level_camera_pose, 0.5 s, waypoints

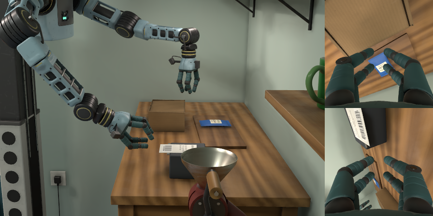R -49 440 1332, 85 51 16, -53 84 14, 18, tips 18 -17 131, 19 17 131, -19 17 131, -19 -17 131. L 109 369 1770, 1 100 1, 52 -1 85, 17, tips 19 17 131, 19 -17 131, -19 -17 131, -19 17 131. Base. Camera 524, 0 25 97, 100 0 0
R488610583585551516447584514018t500500500i500500500m500500500r500500500 L527592693501600501552499585017t500500500i500500500m500500500r500500500 B500500500

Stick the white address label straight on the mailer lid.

R487607566590542495458591503018t500499500m500499500r500500501 L527592693500600500552499585017t500499500r500500501
